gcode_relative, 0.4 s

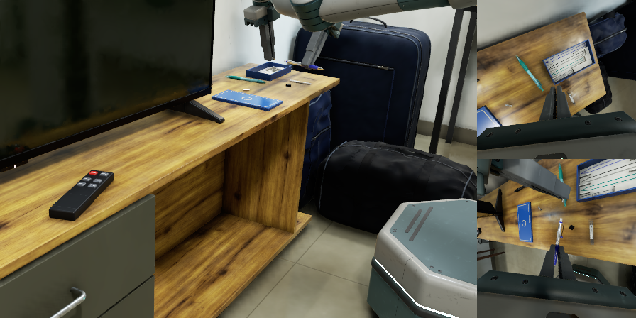R 596 -60 82, 10 54 -84, -15 -82 -55, 9. L 728 -74 82, -7 -28 -96, -24 -93 28, 4. Base. Camera -54 1576 453, 43 -82 -37, -87 -48 6

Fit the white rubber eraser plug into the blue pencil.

T1 G91 G1 X0.0 Y0.0 Z0.0 A0.0 B0.0 C0.0 S0.0
T2 G91 G1 X-24.3 Y3.0 Z0.6 A-0.2 B0.1 C1.0 S1.8
